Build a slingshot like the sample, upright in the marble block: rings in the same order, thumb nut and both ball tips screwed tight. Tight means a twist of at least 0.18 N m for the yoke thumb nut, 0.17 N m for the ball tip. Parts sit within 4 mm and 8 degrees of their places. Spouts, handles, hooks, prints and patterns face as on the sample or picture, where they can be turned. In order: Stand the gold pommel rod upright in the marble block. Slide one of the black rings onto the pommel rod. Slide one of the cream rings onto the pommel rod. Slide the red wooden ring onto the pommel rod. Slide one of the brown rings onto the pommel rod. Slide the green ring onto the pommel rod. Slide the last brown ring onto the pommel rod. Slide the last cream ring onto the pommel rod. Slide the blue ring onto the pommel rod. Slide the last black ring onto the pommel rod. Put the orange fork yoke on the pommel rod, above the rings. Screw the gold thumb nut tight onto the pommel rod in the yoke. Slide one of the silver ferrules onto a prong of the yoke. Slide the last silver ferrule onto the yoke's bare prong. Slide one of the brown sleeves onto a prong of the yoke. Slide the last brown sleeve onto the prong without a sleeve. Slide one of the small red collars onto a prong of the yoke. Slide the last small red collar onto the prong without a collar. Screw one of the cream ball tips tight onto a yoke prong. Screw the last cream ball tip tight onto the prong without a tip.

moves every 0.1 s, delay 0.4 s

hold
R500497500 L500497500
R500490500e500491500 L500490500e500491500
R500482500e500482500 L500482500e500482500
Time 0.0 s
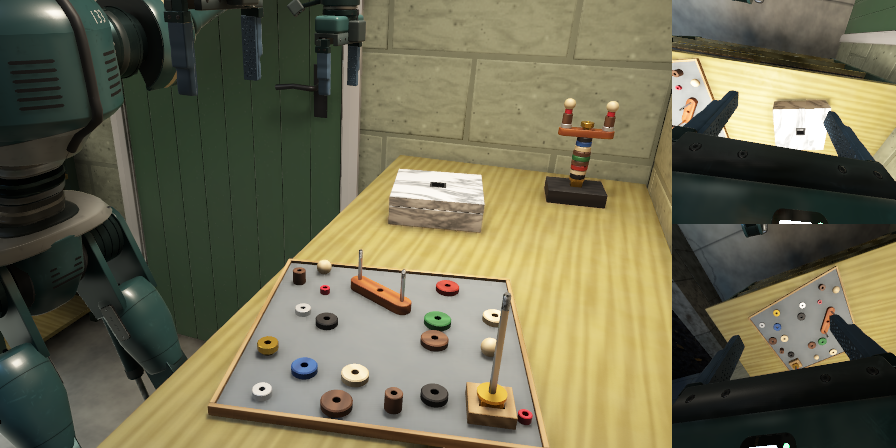C524 R465531413500600499545501589110e410488365 L501548516501600500545500589110e454499575

R500479500e500478500 L500479500e500478500
R500481500e500480500 L500481500e500480500
R500487500e500485499 L500487500e500486500
hold
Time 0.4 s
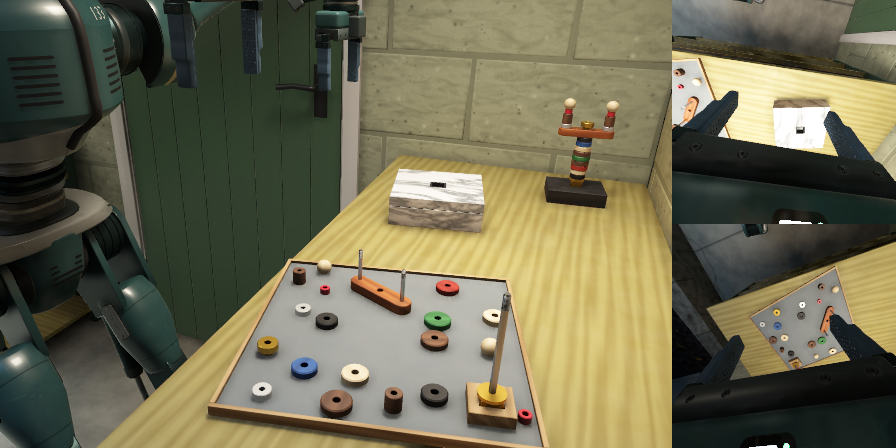C524 R465528413500600499545501589110e409487366 L501545516501600500545500589110e453498574

hold
hold
hold
hold
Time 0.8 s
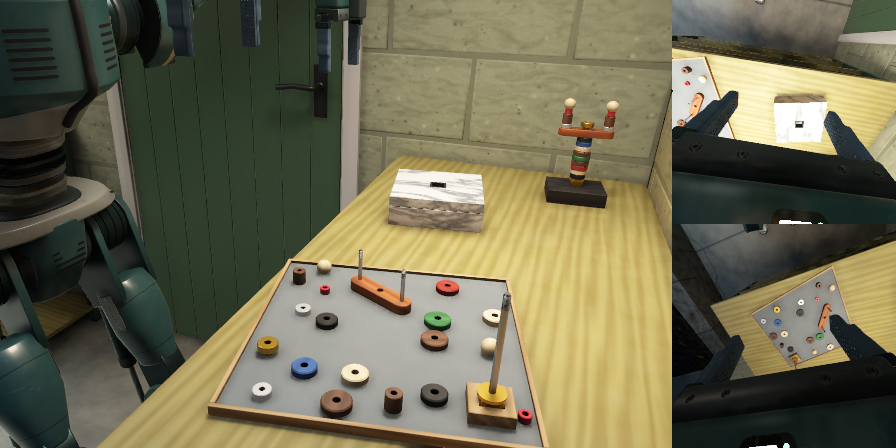C524 R465521414500600499545501589110e409478365 L501538516501600500545500589110e454490574

L493500496
L486500492
L480499488
L478499487
L482500489
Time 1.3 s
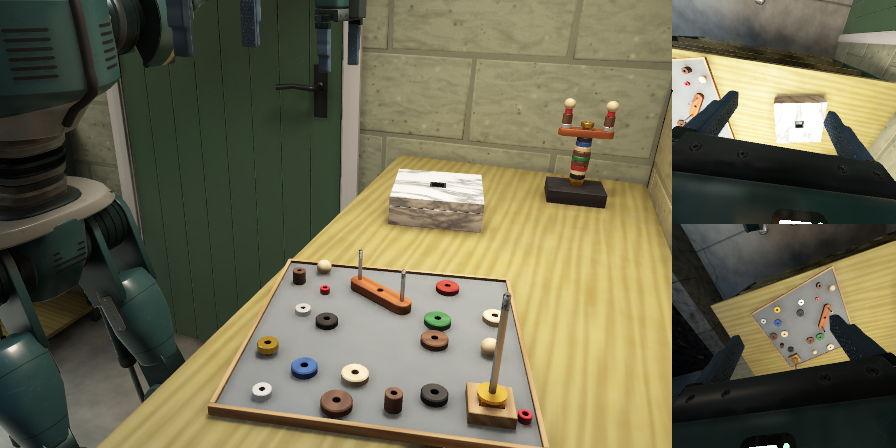C524 R465521413500600499545501589110e409478365 L501538516501600500545500589110e454490575

L488500492
L494500496
hold
hold
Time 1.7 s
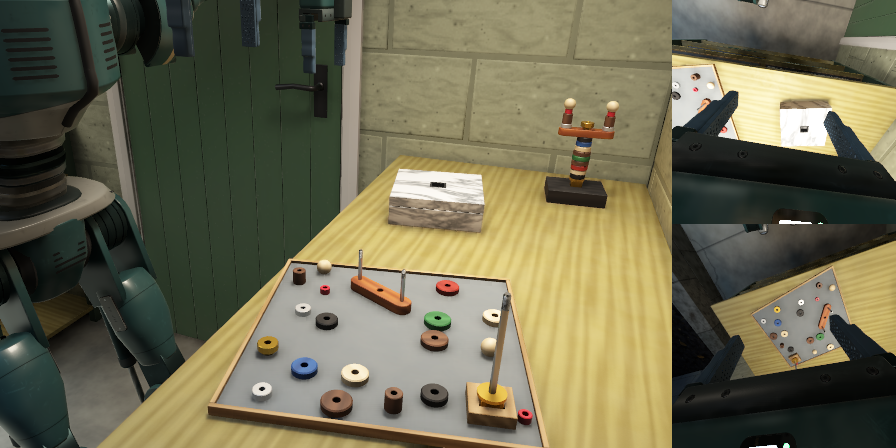C524 R465521413500600499545501589110e409478365 L493538512501600500545500589110e453489575

hold
B501501503
B504506511
B508512523
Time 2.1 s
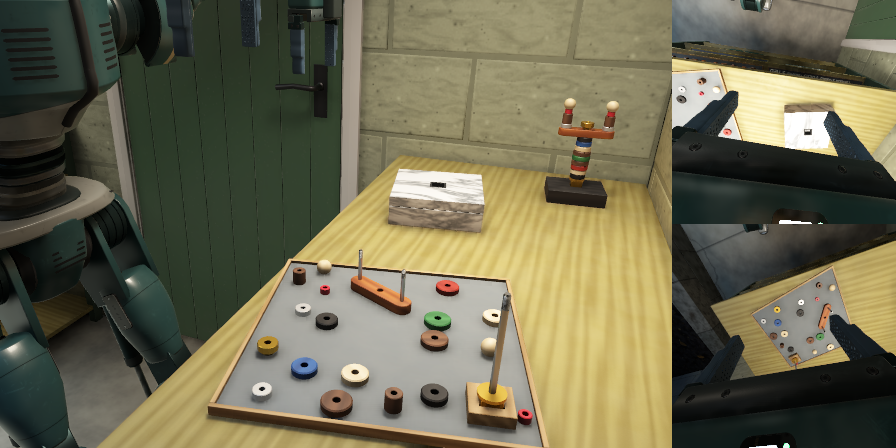C524 R465521413500600499545501589110e409478365 L490538510501600500545500589110e452488575

B513519535
B516524546
B519528555
B521532562
B522535566
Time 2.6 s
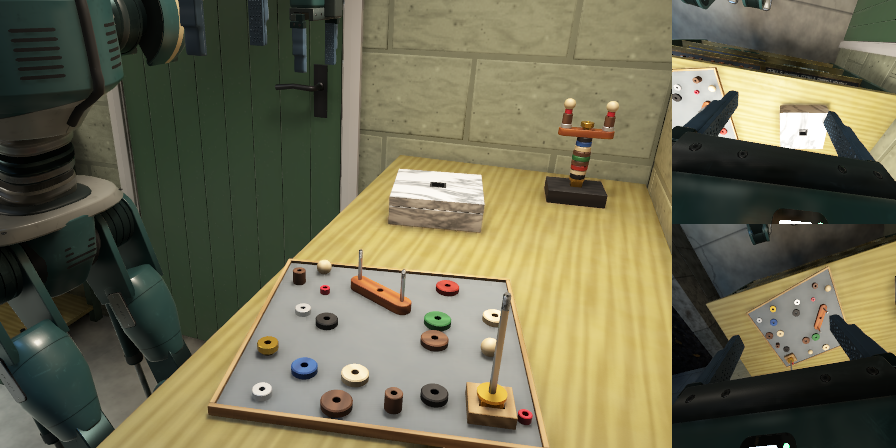C524 R469521417500600499542500591110e415478368 L490538514501600500542500591110e451488579

B522537569
B523537570
B523536568
B521533563
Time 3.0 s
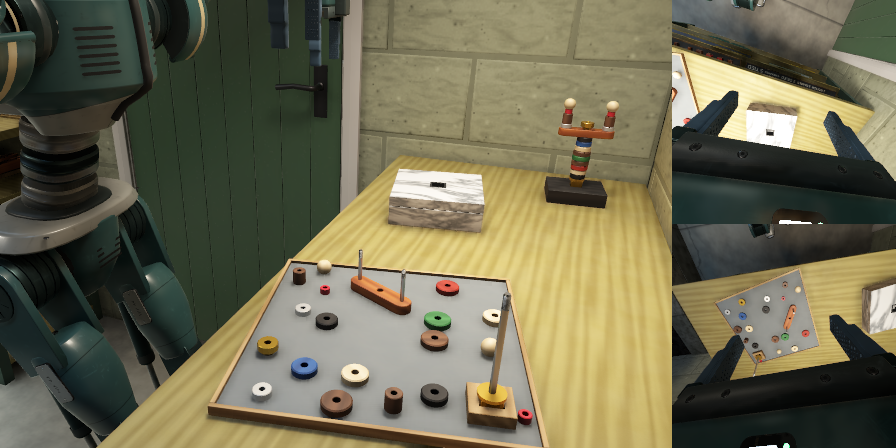C524 R488521440500600499527501596110e443478383 L494538540501600500527500596110e445488597

B519529557
B516524548
B513520539
B509514527
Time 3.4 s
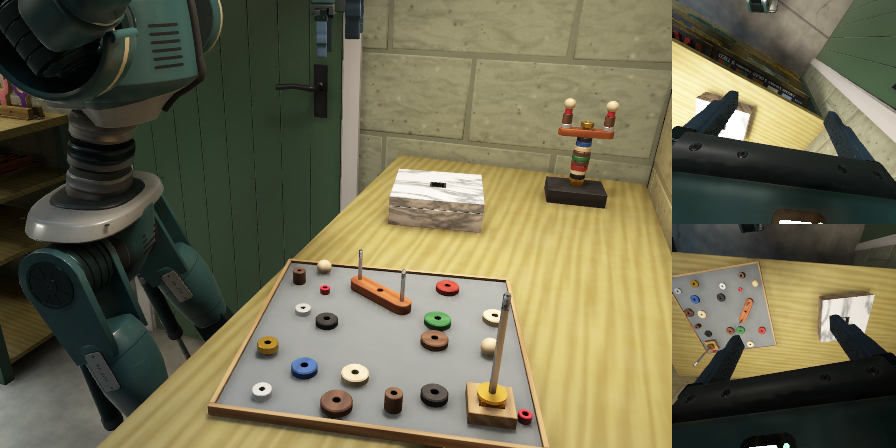C524 R507521475500600499507501600110e475478409 L493538573501600500506500600110e433488618

B505508515
hold
hold
hold
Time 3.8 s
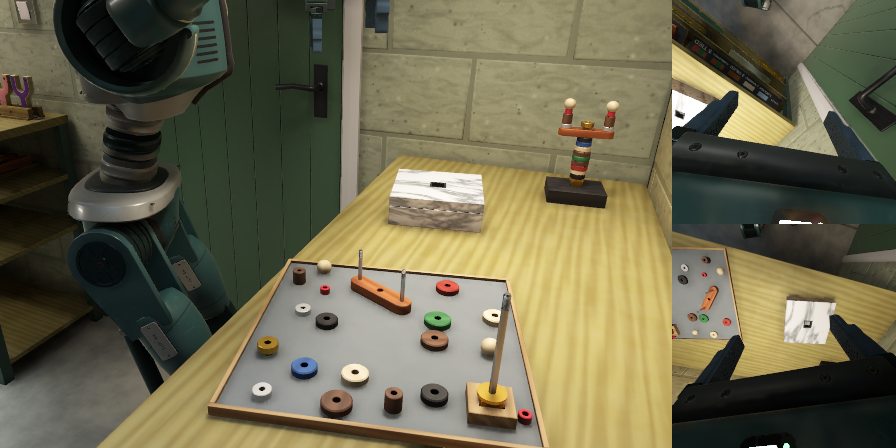C524 R516521502500600499491501600110e495478432 L487538596501600500491500600110e421488632

hold
hold
R501493493500503500500
R503488482500507500500
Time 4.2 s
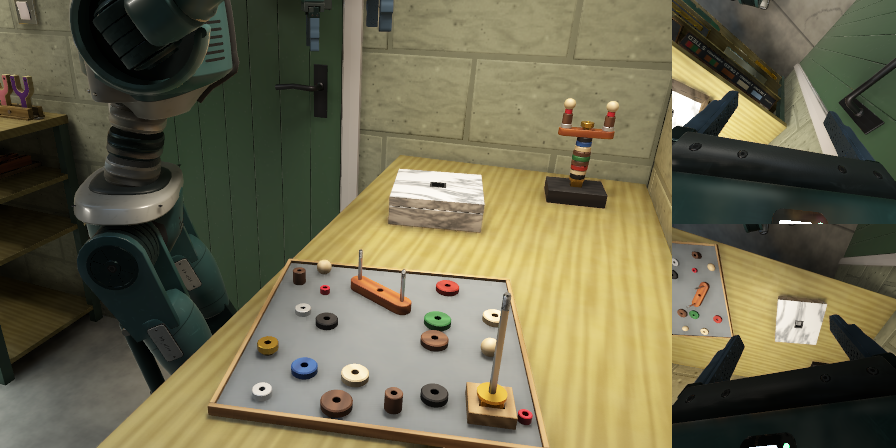C524 R517521506500600499489501599110e497478436 L485538600501600500489500599110e418488634

R506492469500512500500
R508502459500516501500
R509508453500518502500
R509512451500518502460e488509460
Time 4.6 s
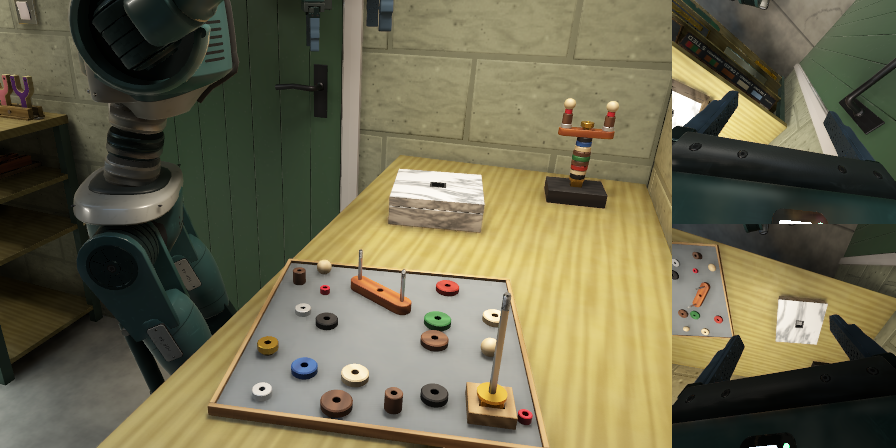C524 R517520505500600499490501600110e497478435 L485538600501600500489500599110e418488634

R508514451500518502460e486510461
R508515452500519503460e485513463
R509516451500519503460e485516465
R509516451501519503460e484517467
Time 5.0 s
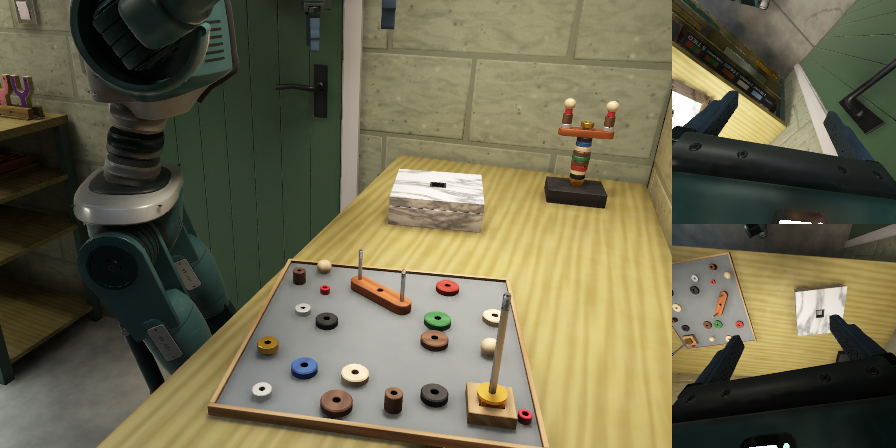C524 R520520489499600500513501599110e494480421 L485538600501600500489500599110e418488634

R509516451502519503460e482517469
R509516451502519504460
R509515452502518504465
R509516451502519504500
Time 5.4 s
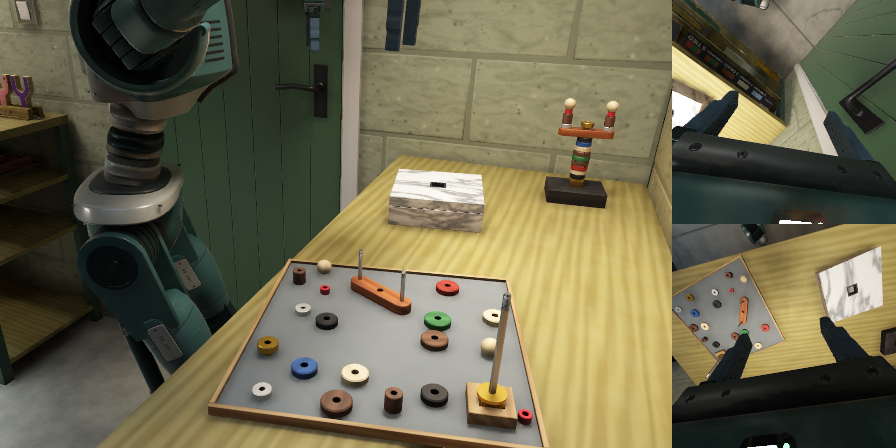C524 R523526468495600501540501592083e487485405 L485538600501600500489500599110e418488634

R509516451503519503500
R508516452504518503500
R508516452504518503500e482513484
R509516451504519504500e484512487
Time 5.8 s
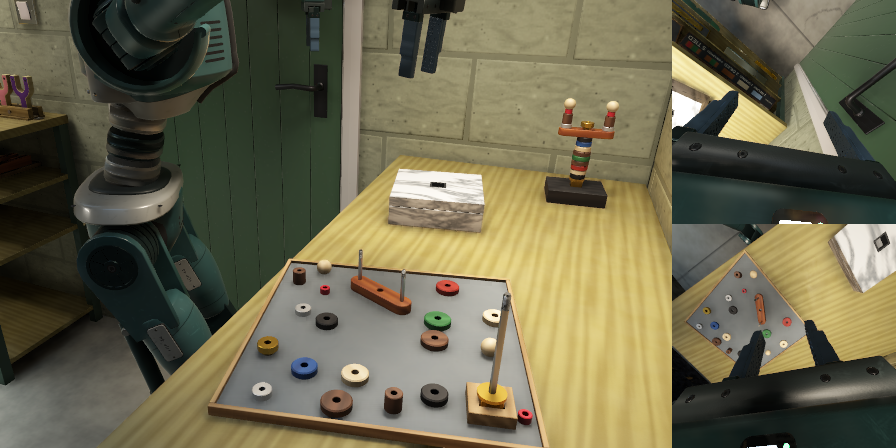C524 R527533447491599507564501577047e479493392 L485538600501600500489500599110e418488634

R509515452505519503500e485511489
R509516452506519503500
R509516452506519502500
R509516452506518502500
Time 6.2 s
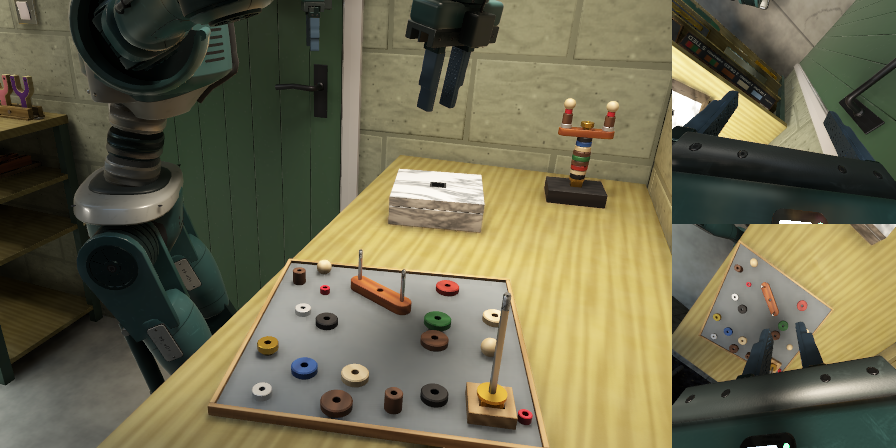C524 R530540425489598515583501556030e471501384 L485538600501600500489500599110e418488634

R509516451507519501500
R509516452507519501500
R509517453507518501500
R509519453508518500500
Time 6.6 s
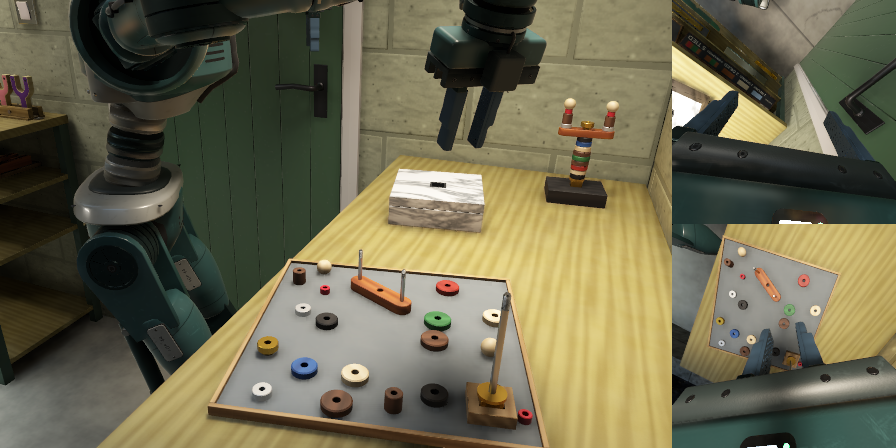C524 R534547405490596527595501530030e466506380 L485538600501600500489500599110e418488634

R509522456507517499500
R508523462506515499500
R505520475504510499500
R503516487502506499500
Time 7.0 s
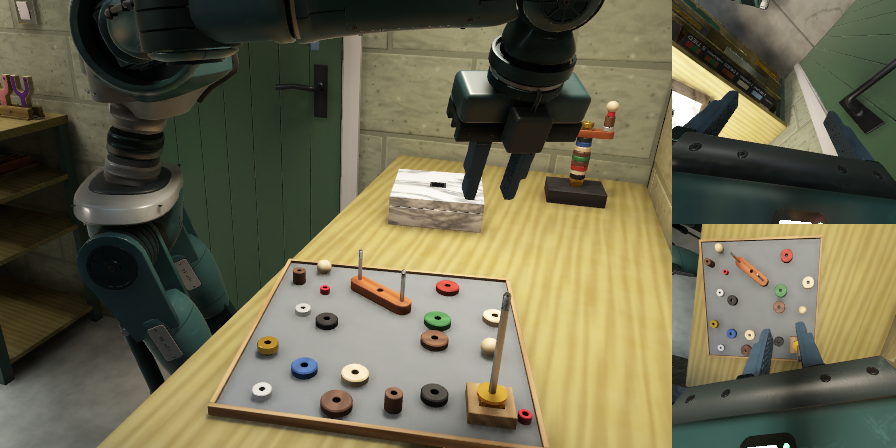C524 R537554384498592540600501503030e466509380 L485538600501600500489500599110e418488634

R502509494
hold
hold
hold
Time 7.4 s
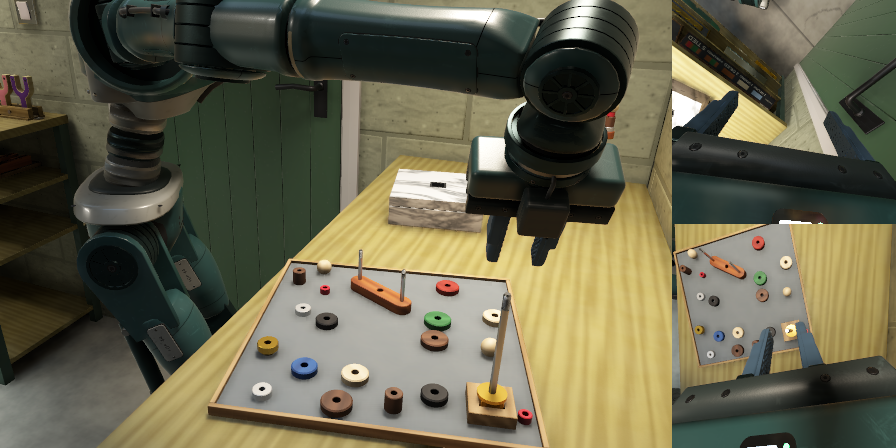C524 R540564368508587548598501482030e473514383 L486538600501600500489500599110e418488634

R499508504
R499517507
R499523507
R500525506e497505498
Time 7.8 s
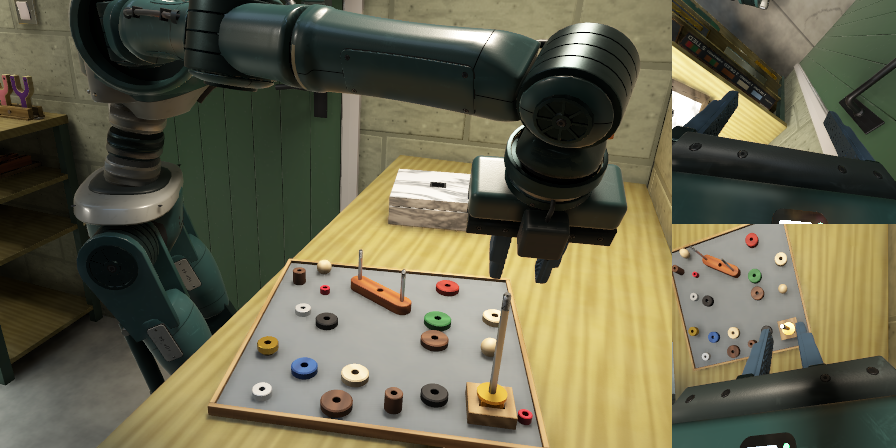C524 R540566366509587549598501480030e475515384 L485538600501600500489500599110e418488634

R500521504e500505499
R500515502e501504500
R499509501e501504500
Re500500499
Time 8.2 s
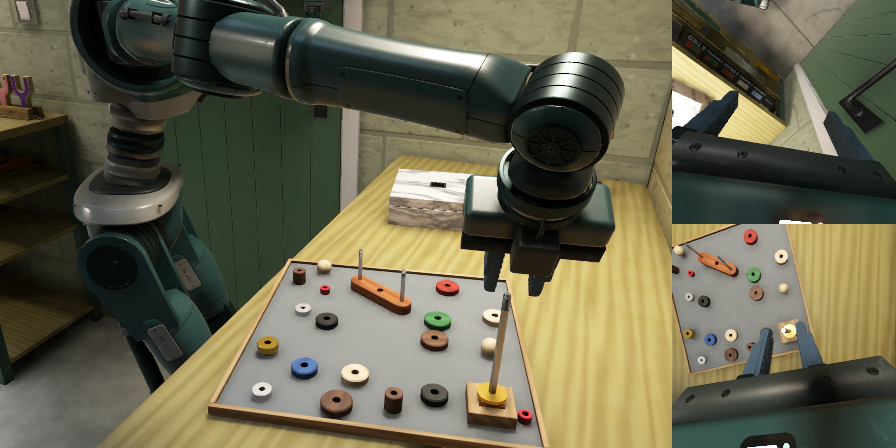C524 R540572369509587548598501480030e472517382 L485538600501600500489500599110e418488634

hold
hold
R500499500500500500470
hold
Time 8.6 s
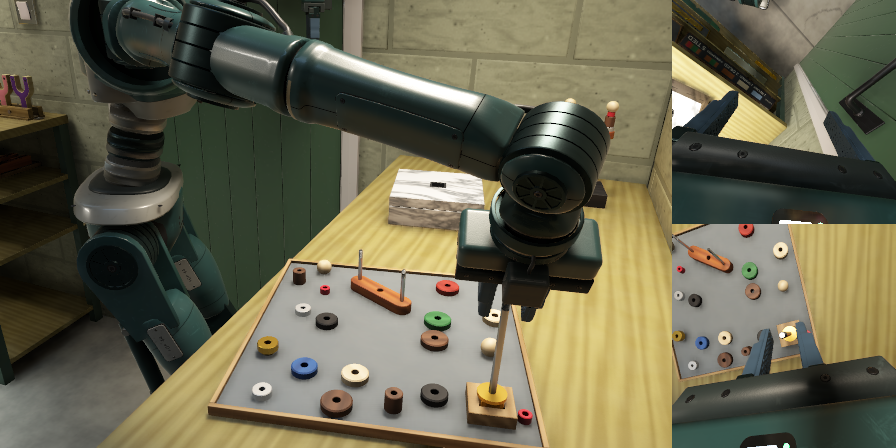C524 R540579370509587549598501480030e472519382 L485538600501600500489500599110e418488634

R500500500
hold
hold
hold
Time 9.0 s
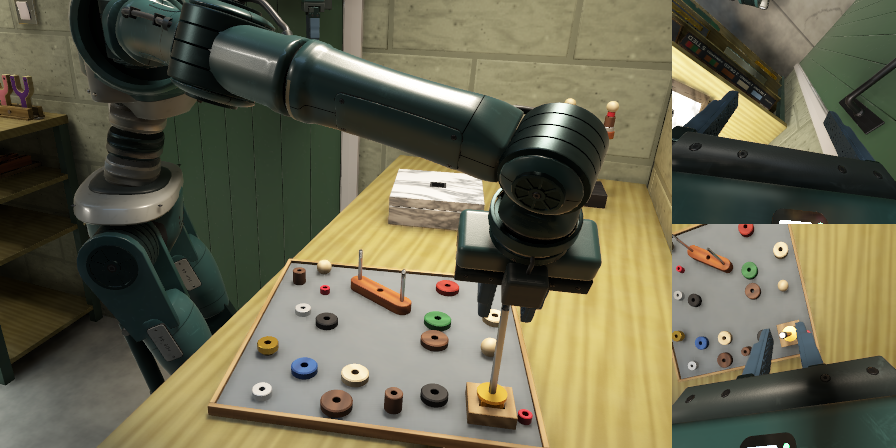C524 R540579370509587548598501480026e472518382 L485538600501600500489500599110e418488634

R500498500
R500488500
R501475503
R501467518
R502467534
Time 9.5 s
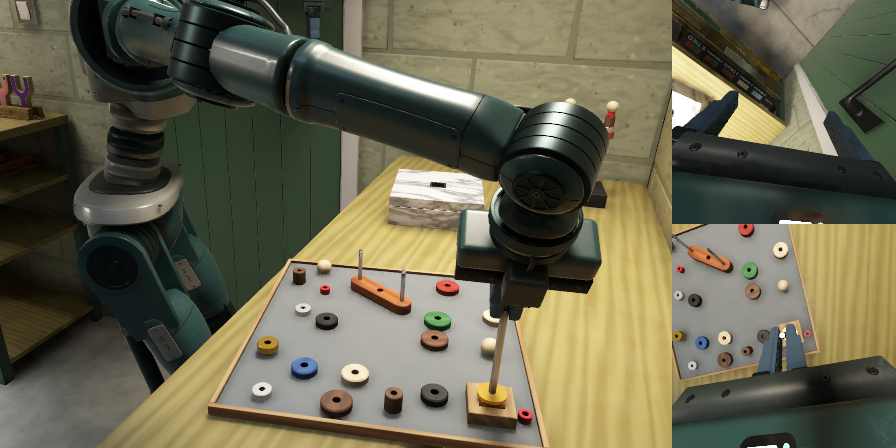C524 R540579370509587548598501480007e472518382 L485538600501600500489500599110e418488634

R503473546
R503481551501501500500
R503487554
R503489556
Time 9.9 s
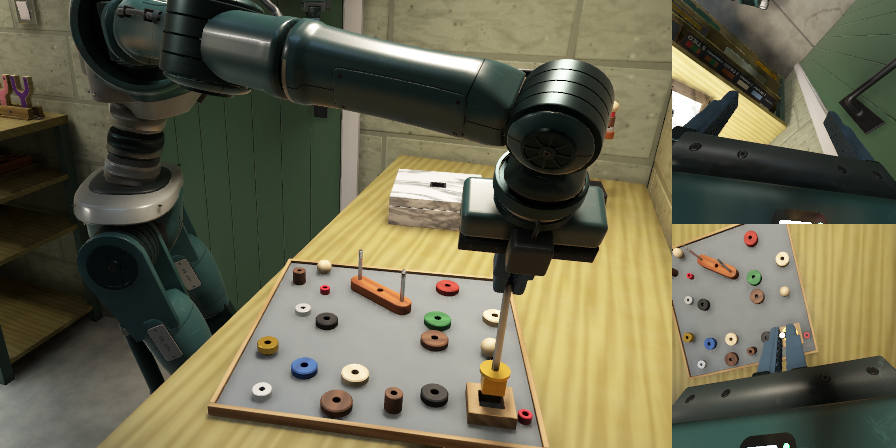C524 R540570373509587548598501480007e469515380 L486538600501600500489500599110e418488634

R504490556e503494502
R504491556e505493503
R503492556e510495505
R503494556e512492507
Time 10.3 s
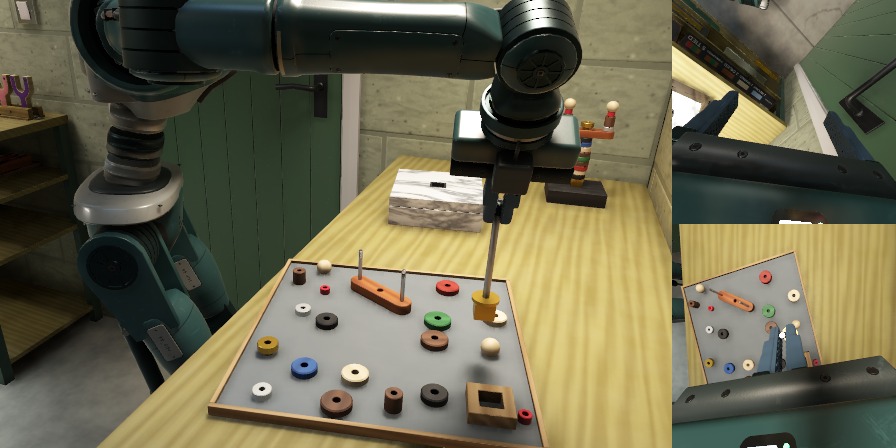C524 R542562394510587548598501479007e462513377 L485538600501600500489500599110e418488634

R503495557501501500500
R504495556
R503497556
R503498556
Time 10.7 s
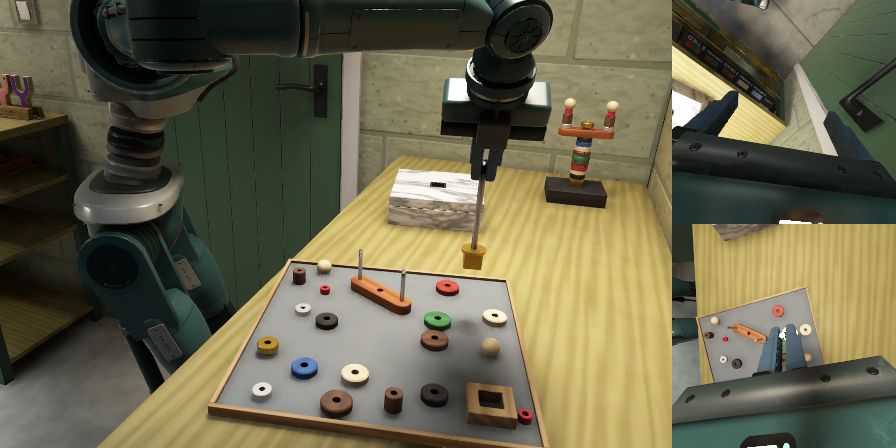C524 R543558418510587548598500479007e465511379 L486538600501600500489500599110e418488634

R504499556
R504499556500501500500e526488523
R503501555
R503502556
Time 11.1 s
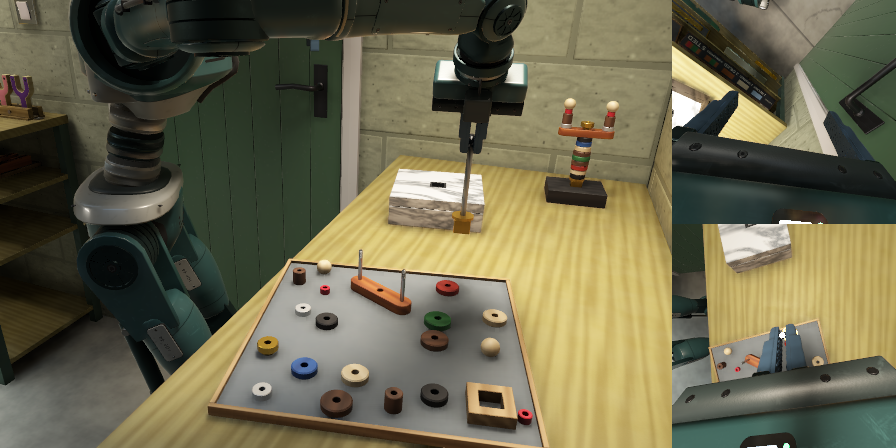C524 R545556443511587548598500478007e473507383 L485538600501600500489500599110e418488634

R503504556
R504504555500500499500
R504505555
R503506555e523495540
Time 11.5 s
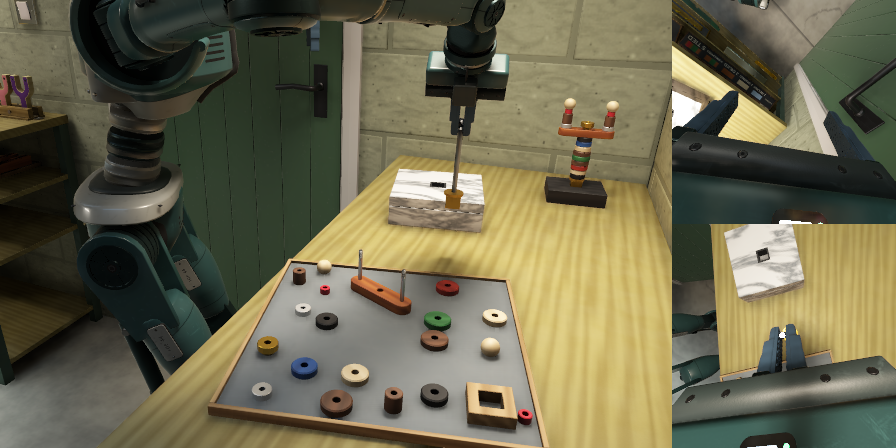C524 R547556467511587548597500477007e484503393 L486538600501600500489500599110e418488634

R503508553500501500500e520495541
R503509549
R502509536
R501507523
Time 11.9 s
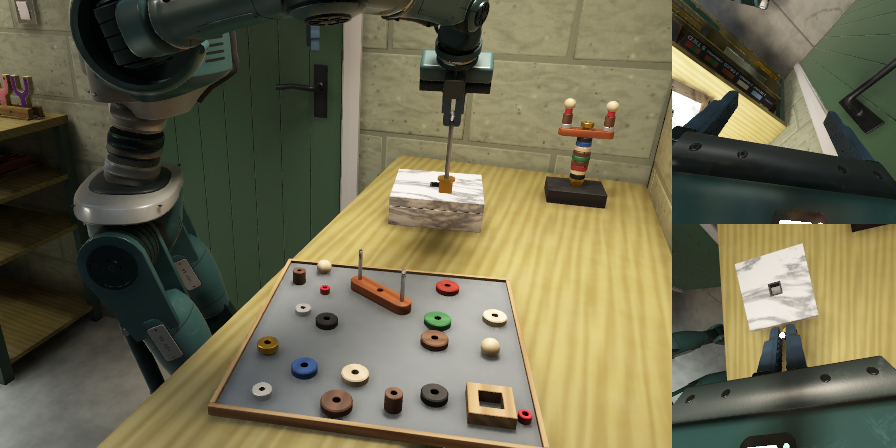C524 R549559491512587548597500477007e496501408 L486538600501600500489500599110e418488634

R501504509
hold
hold
hold
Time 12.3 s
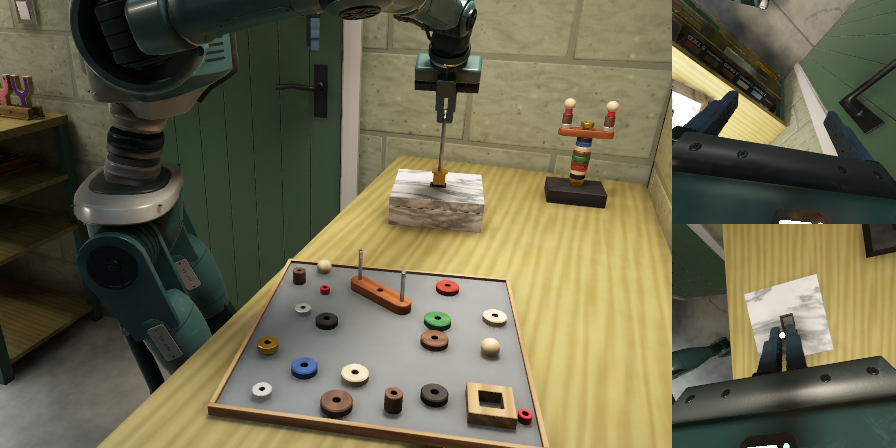C524 R551563512512587547597500476007e504501425 L486538600501600500489500599110e418488634

hold
hold
R500499499
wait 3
R505501507497500504500
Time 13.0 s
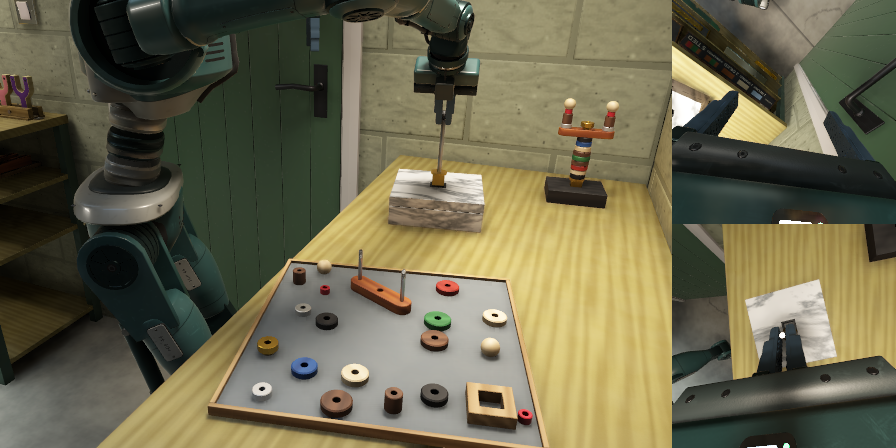C524 R551564514512587547597500476007e505501427 L485538600501600500489500599110e418488634

R510503514494500509500
R511503517494500510500
R509503513495500508500
R505504507
R501505503
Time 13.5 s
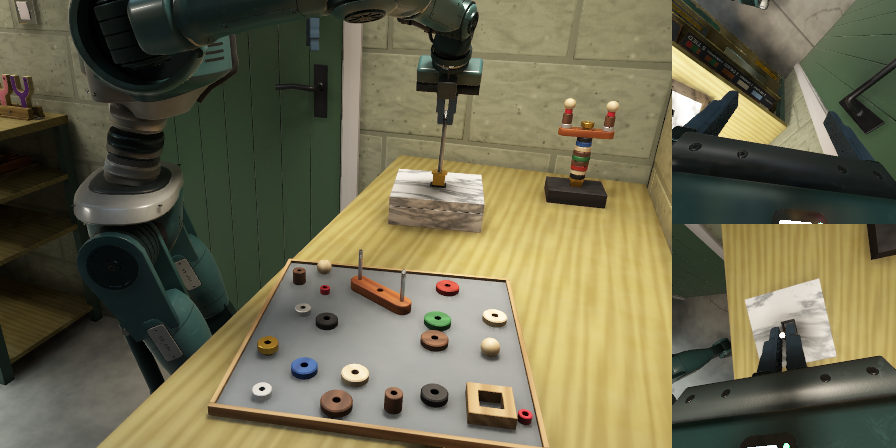C524 R552564516508589545597503476007e505502429 L485538600501600500489500599110e418488634

R501503500501501498500
R499501499502501496500
R494503495506500491500
R488502491508500488500
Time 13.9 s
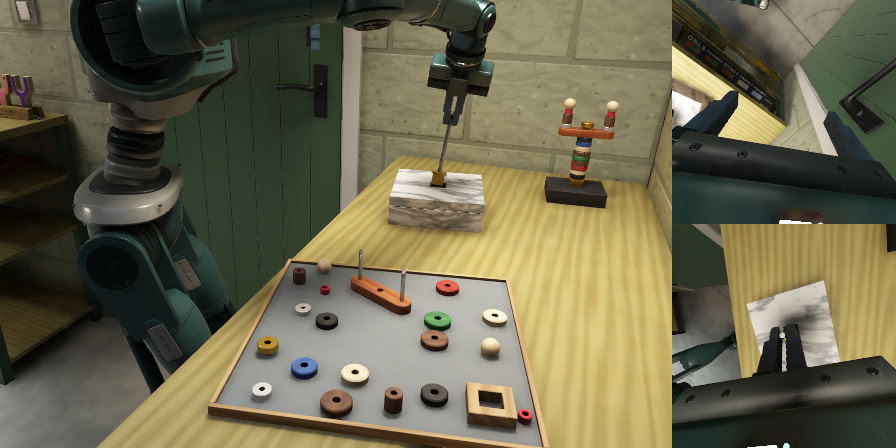C524 R556566520499592539596511476007e508505443 L485538600501600500489500599110e418488634

R490500492506500491500
R496499497
hold
hold
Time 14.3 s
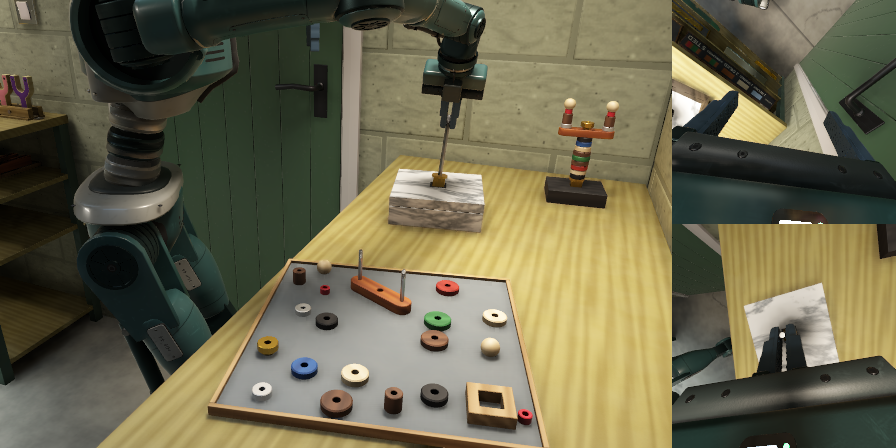C524 R554567519508589544597503476007e507505437 L485538600501600500489500599110e418488634

R500504499
R499508499
R499509499
R500507500
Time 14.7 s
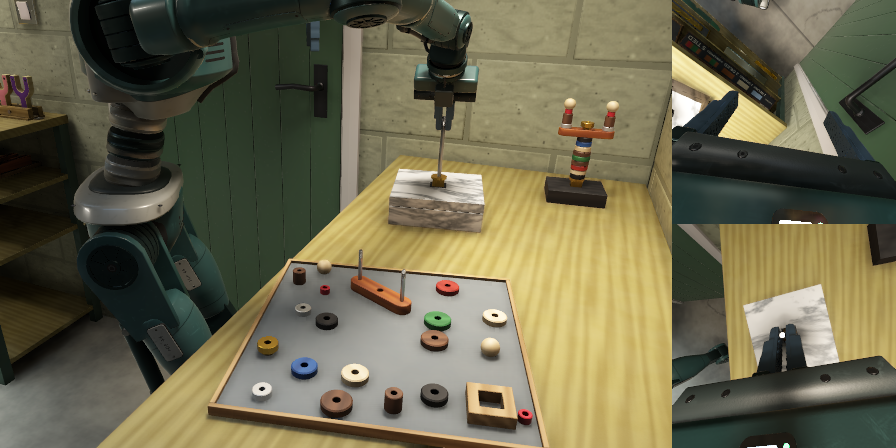C524 R552567518513587547597499476007e506503430 L486538600501600500489500599110e418488634

R500504500
hold
hold
R500500500
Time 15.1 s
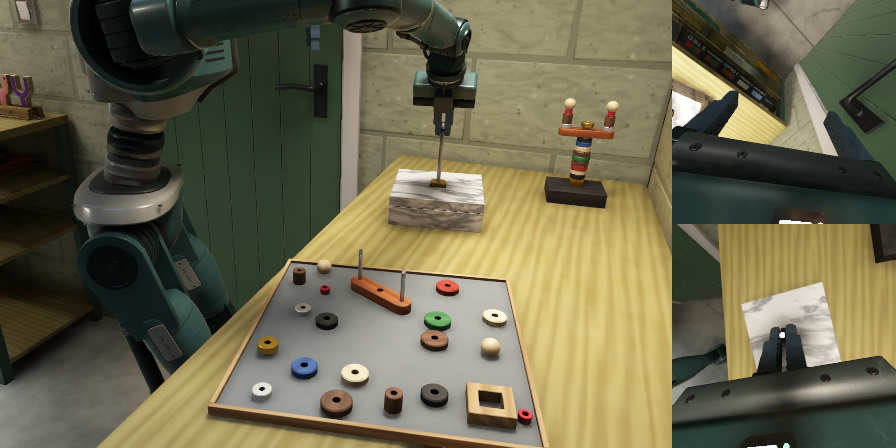C524 R552570518513587548597499476007e506505430 L486538600501600500489500599110e418488634

hold
R500500500500500500500
hold
R500500500500500500511
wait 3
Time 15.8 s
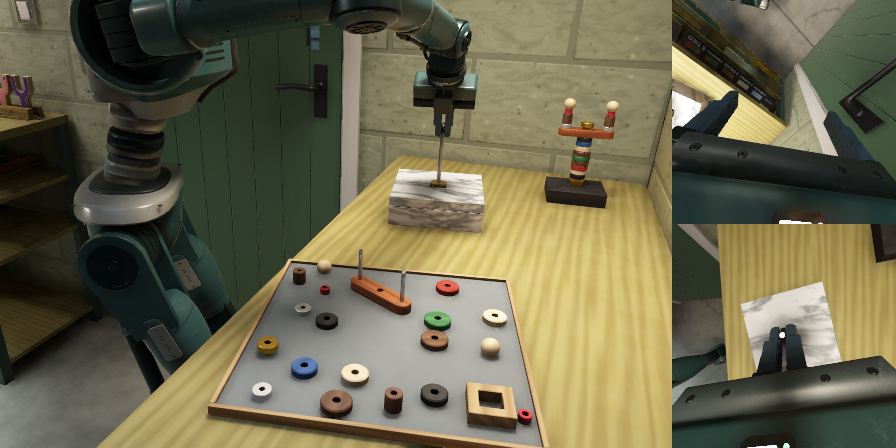C524 R552571518513587548597499476007e506505431 L485538600501600500489500599110e418488634

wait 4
R500500501
hold
hold
hold
R498497490
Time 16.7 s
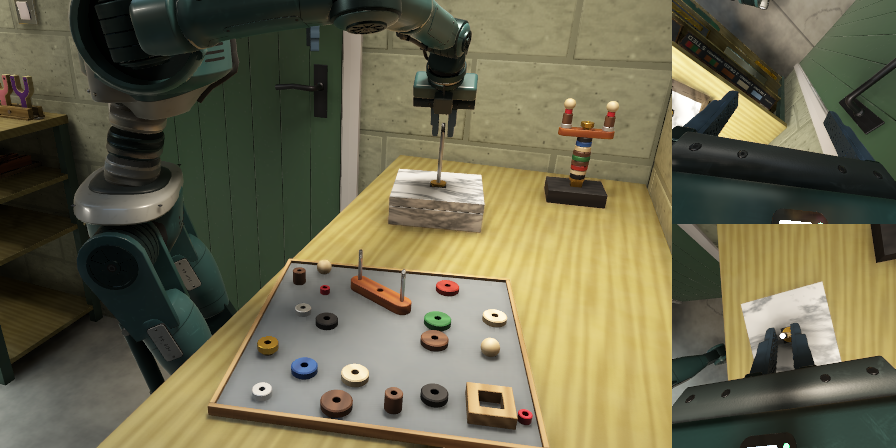C524 R552571518513587548597499476018e506505431 L485538600501600500489500599110e418488634

R494492478
R489489466500498500500
R485490458500496500500
R481494454500494501500
R477499453500493501525
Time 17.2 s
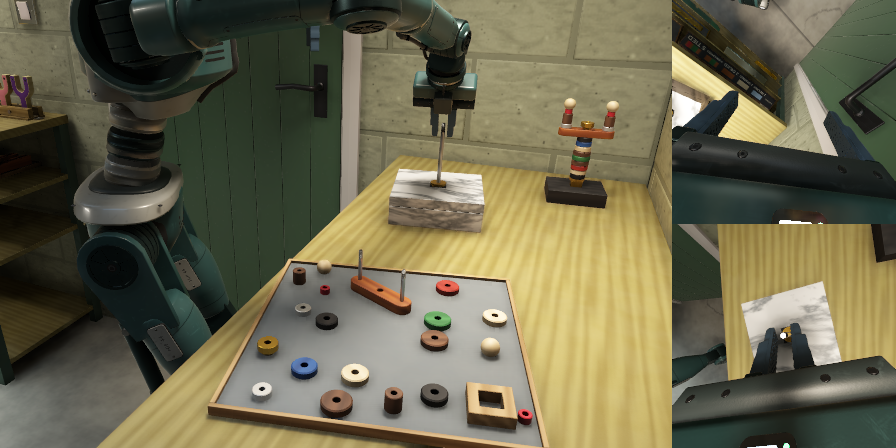C524 R552570517513587548597499476018e506505429 L486538600501600500489500599110e418488634

R475502453500492500500
R475505453500491500500e472506460
R475507455500491501500e472505466
R475509455499491501500e470510467
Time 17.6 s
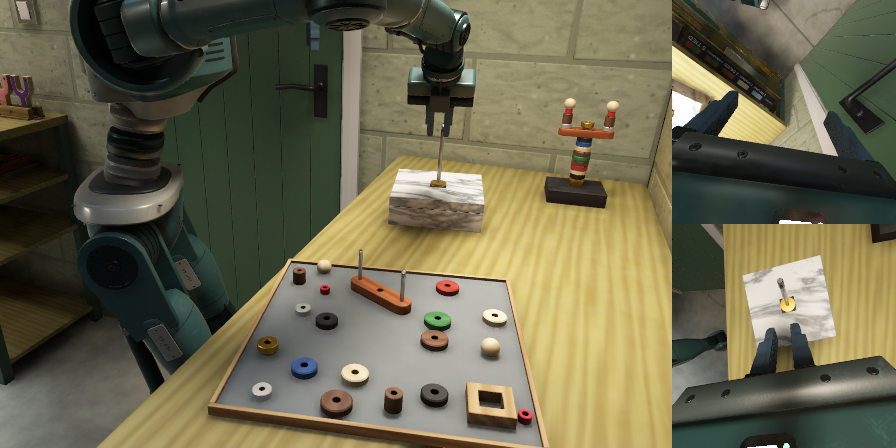C524 R545566500510587548598499481018e499504413 L485538600501600500489500599110e418488634

R475510455499491500500e468512469
R476512455500491500500e466511472
R475514455500491501500
R475516456500491501500
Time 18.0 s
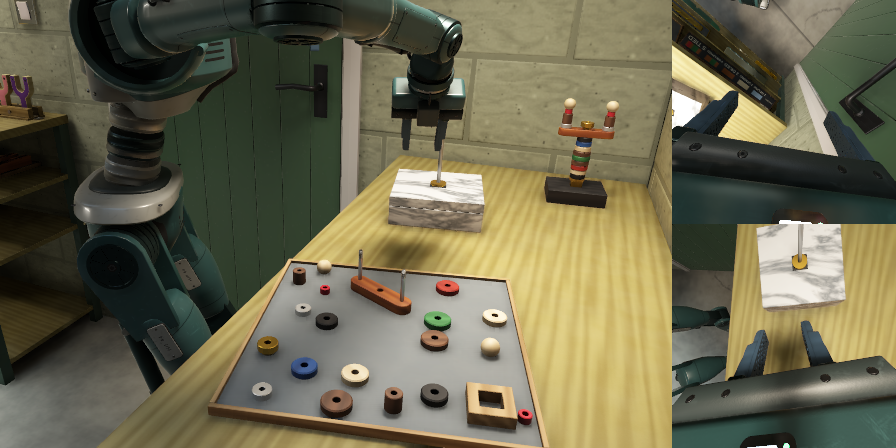C524 R534568480504587550600500493043e487506395 L485538600501600500489500599110e418488634

R476517456499491500500
R476518457499491500500
R477520457500491501500
R477522457500492501500
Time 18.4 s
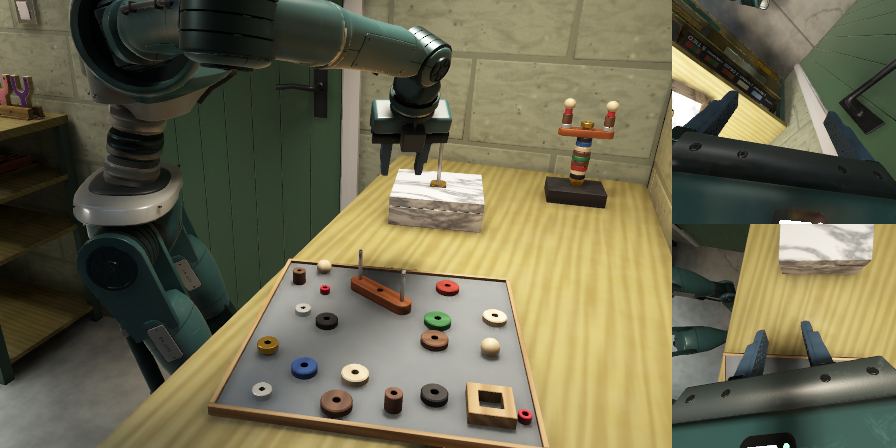C524 R523573461497587550600500506043e472511383 L485538600501600500489500599110e418489634

R477522458499492500500
R477523459499492500500
R478525459500492500500
R479526460500492500500
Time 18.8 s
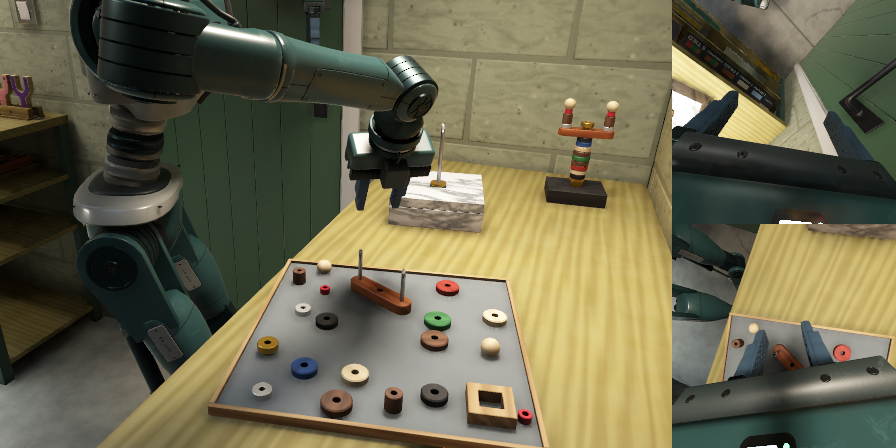C524 R512581442490587549598500520043e457517375 L485538600501600500489500599110e418489634

R481528465499493500500
R483529470499494500500
R489525480500496500500
R495519490
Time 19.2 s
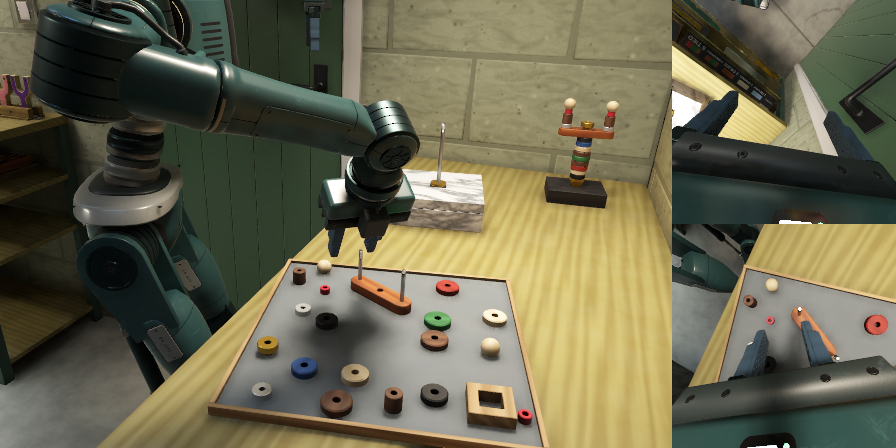C524 R502591424485587548595500531043e445520372 L485538600501600500489500599110e418489634

R499510497
hold
hold
hold
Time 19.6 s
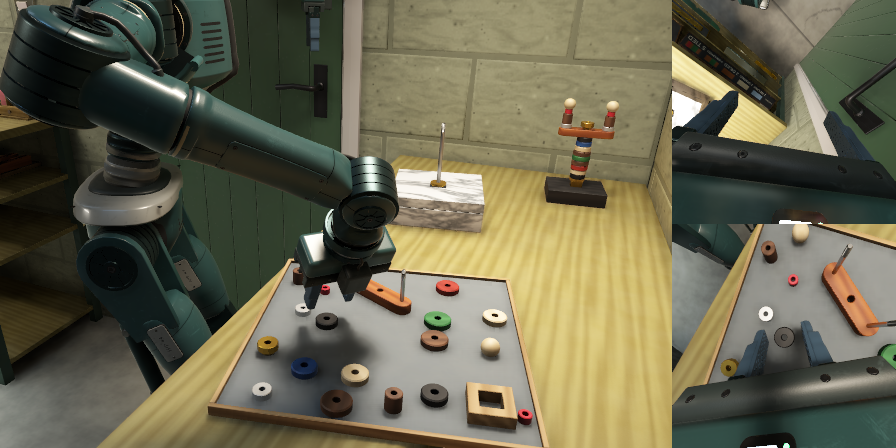C524 R495602412480587546592500539043e441520372 L485538600501600500489500599110e418489634

hold
hold
R501500501
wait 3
R499504500
